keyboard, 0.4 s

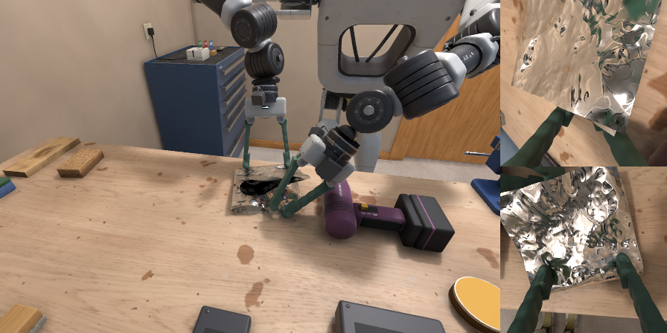R 39 351 535, 2 91 -40, -100 4 4, 90. L 63 368 388, -59 80 -9, 81 58 -11, 15. Camera 391, -1 56 83, 100 1 0

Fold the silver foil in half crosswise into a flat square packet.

R> a2 r2 w2 i1 q10 l9
